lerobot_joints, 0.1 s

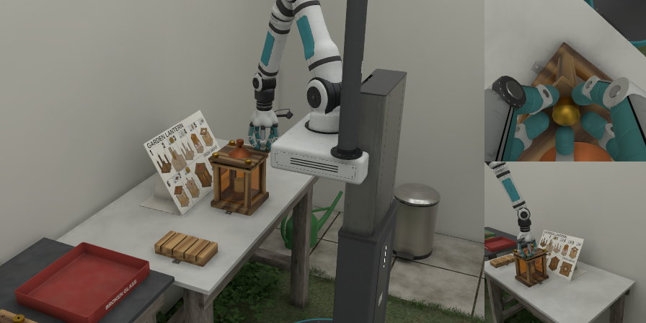R joints 32 24 134 1 23 -107, 373 -195 223, 0 1 -100, 27 96 1, 31, tips 0 -23 147, 23 -7 147, 14 19 146, -14 19 147, -23 -7 146. Torso joints 839. Base. Camera -486 1676 1073, 41 -81 -41, -89 -45 -1
{"j1.pos": 32.3, "j2.pos": 23.6, "j3.pos": 133.8, "j4.pos": 0.9, "j5.pos": 22.6, "j6.pos": -107.2, "grip.pos": 19, "thumb_x.pos": 0.0, "thumb_y.pos": -23.1, "thumb_z.pos": 146.8, "index_x.pos": 22.6, "index_y.pos": -7.5, "index_z.pos": 147.0, "middle_x.pos": 13.8, "middle_y.pos": 18.9, "middle_z.pos": 146.2, "ring_x.pos": -14.2, "ring_y.pos": 18.7, "ring_z.pos": 146.6, "little_x.pos": -22.6, "little_y.pos": -7.3, "little_z.pos": 146.3, "t1.pos": 838.9, "forward.pos": 0.0, "left.pos": 0.0, "turn_left.pos": 0.0}

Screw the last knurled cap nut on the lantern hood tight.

{"j1.pos": 32.1, "j2.pos": 23.5, "j3.pos": 134.2, "j4.pos": 0.0, "j5.pos": 22.1, "j6.pos": -132.4, "grip.pos": 19, "thumb_x.pos": 0.0, "thumb_y.pos": -22.4, "thumb_z.pos": 146.0, "index_x.pos": 22.5, "index_y.pos": -7.3, "index_z.pos": 146.2, "middle_x.pos": 14.2, "middle_y.pos": 19.7, "middle_z.pos": 146.2, "ring_x.pos": -14.3, "ring_y.pos": 18.7, "ring_z.pos": 146.5, "little_x.pos": -23.4, "little_y.pos": -7.8, "little_z.pos": 146.4, "t1.pos": 838.9, "forward.pos": 0.0, "left.pos": 0.0, "turn_left.pos": 0.0}
